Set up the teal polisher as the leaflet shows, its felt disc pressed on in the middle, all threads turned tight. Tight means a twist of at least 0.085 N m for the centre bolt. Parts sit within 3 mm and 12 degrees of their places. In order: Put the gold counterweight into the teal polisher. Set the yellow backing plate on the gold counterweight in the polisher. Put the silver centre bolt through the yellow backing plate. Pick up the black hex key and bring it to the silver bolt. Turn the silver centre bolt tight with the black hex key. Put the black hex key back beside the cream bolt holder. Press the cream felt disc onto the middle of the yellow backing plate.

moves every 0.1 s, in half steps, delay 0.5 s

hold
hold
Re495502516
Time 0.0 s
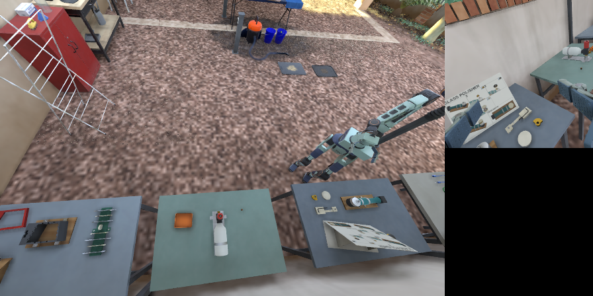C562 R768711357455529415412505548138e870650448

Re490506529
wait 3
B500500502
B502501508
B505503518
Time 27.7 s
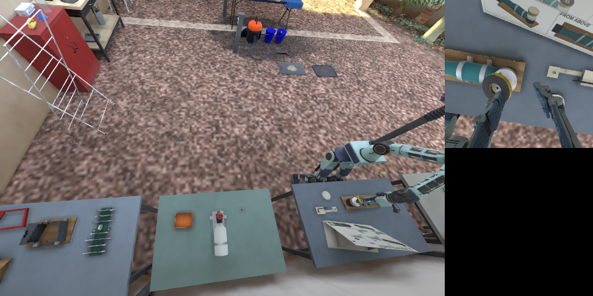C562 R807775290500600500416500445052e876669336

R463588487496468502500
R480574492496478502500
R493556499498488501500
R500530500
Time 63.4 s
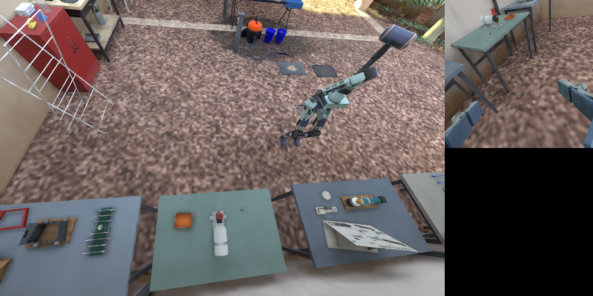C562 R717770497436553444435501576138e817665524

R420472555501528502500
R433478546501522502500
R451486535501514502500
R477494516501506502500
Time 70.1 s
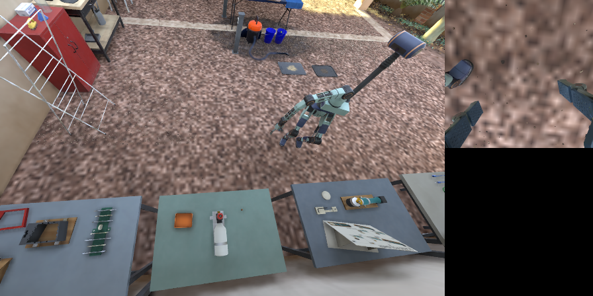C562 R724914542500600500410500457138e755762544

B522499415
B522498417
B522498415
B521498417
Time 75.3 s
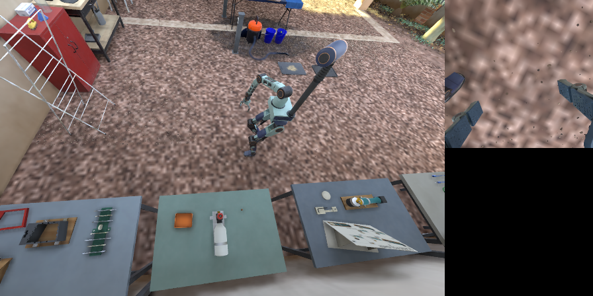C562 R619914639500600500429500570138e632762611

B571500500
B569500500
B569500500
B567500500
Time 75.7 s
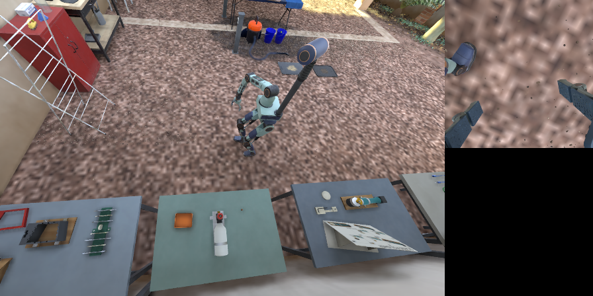C562 R586914639500600500429500570138e599762611

B565499500
B563499499
B561500499
B557501500
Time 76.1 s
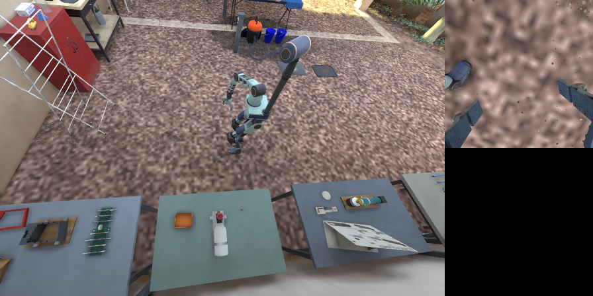C562 R555914639500600500429500570138e567762610

B554500500
B550500500
B546500500
B543500500
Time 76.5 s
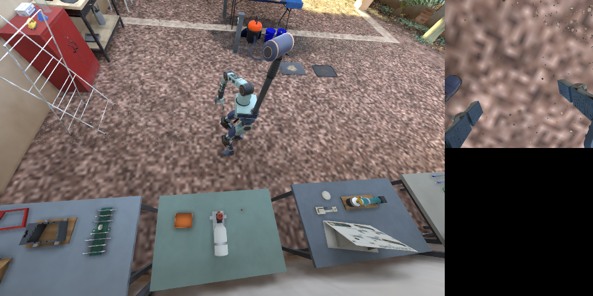C562 R526914638500600500429500570138e539762610

B540500500
B536500500
B532500500
B527500500
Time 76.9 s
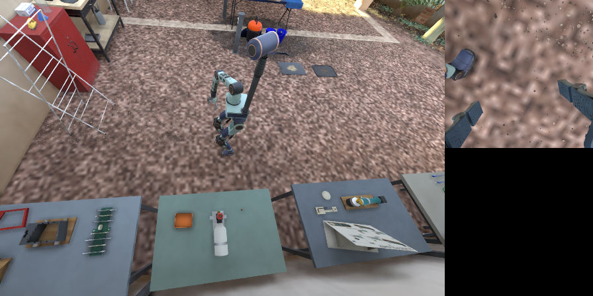C562 R502914638500600500429500570138e515762610

B524500500
B520500500
B515500500
B510500500
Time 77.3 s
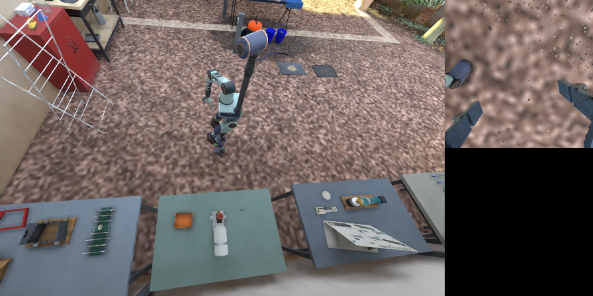C562 R485914638500600500429500570138e497762610

B506500500
hold
B503500500
B507500500
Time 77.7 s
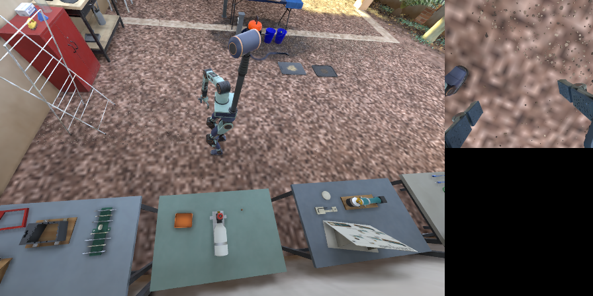C562 R474914638500600500429500570138e486762610

B512500500
B516500500
B520500500
B525500500
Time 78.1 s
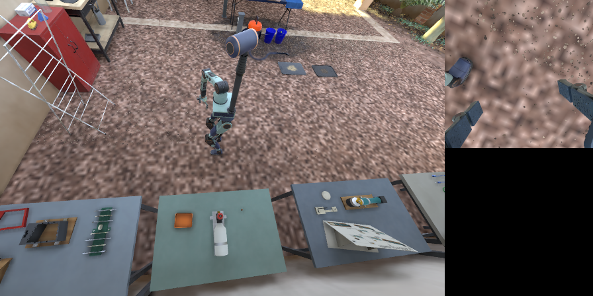C562 R471914638500600500429500570138e483762610

B529500500
B533500500
B536500500
B540500500
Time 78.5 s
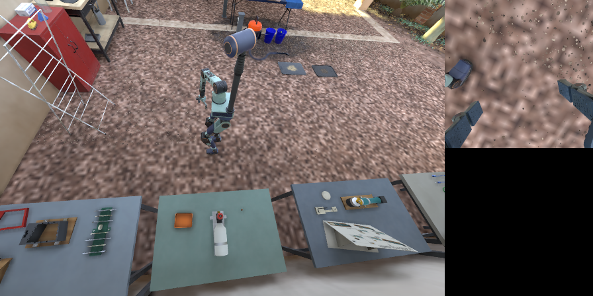C562 R467914638500600500429500570138e479762610

B545500500
B548500500
B550500500
B554500500
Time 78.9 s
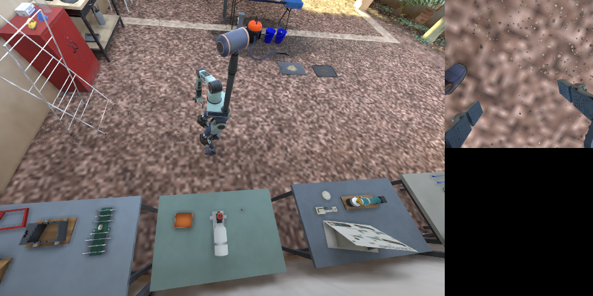C562 R454914637500600500429500570138e467762609

B558500500
B560500500
B564500500
B565500500
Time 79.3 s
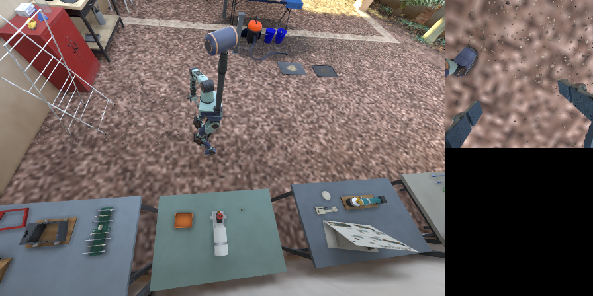C562 R435914637500600500429500570138e448762609

B567500500
B568500500
B570500501
B571500501
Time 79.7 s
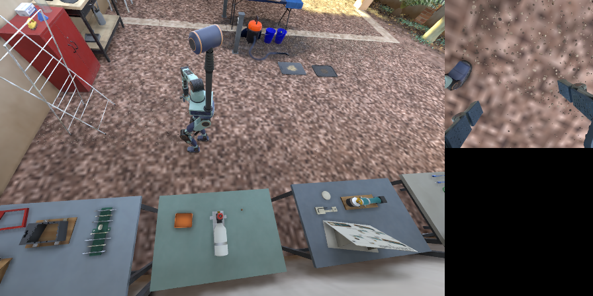C562 R411914637500600500429500570138e423762609

B573500500
B576500500
B576500500
B575500500
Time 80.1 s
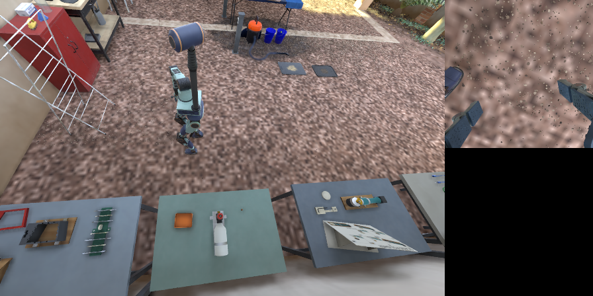C562 R381914637500600500429500570138e394762609

B576500500
B575500500
B575500500
B574500500
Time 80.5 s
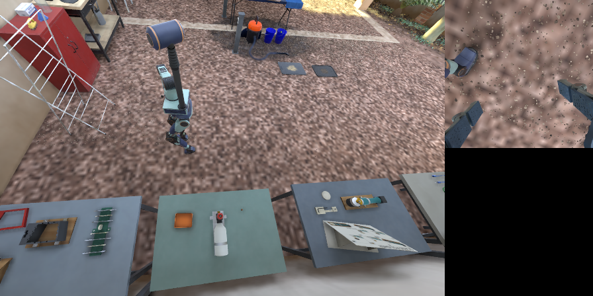C562 R349914636500600500429500570138e362762608

B574500500
B574500500
B572500500
B570500501
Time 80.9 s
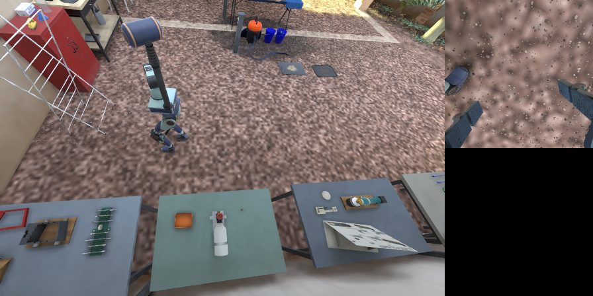C562 R316914636500600500429500570138e329762608

B568500501
B566500500
B564500500
B560500500
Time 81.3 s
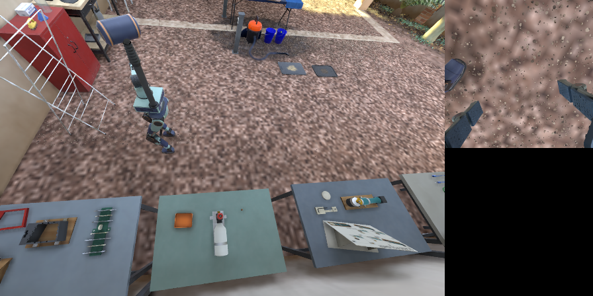C562 R284914635500600500429500570138e297762607

B557500500
B556500500
B552500500
B549500500
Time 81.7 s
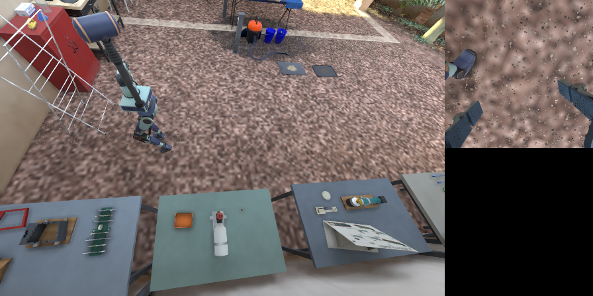C562 R254914635500600500429500570138e267762607

B546500500
B541500500
B538500500
B534500500
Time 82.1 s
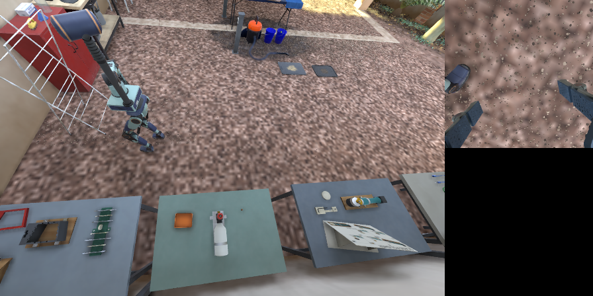C562 R229914634500600500429500570138e241762606

B530500500
B526500500
B521500500
B517500500
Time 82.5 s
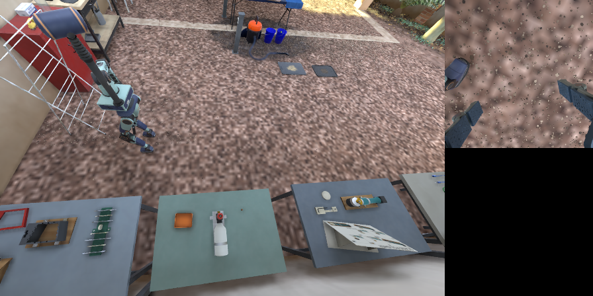C562 R209914634500600500429500570138e221762606

B513500500
B509500500
hold
B501500502
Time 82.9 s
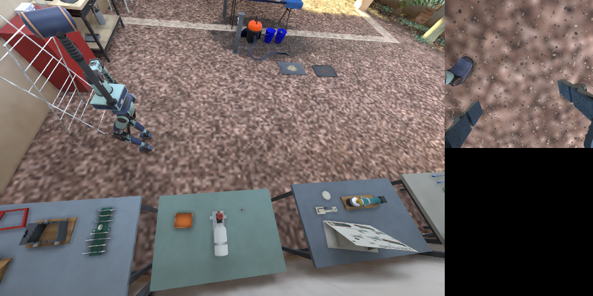C562 R195914634500600500429500570138e208762606

B501500506
B502500511
B503500516
B504500521
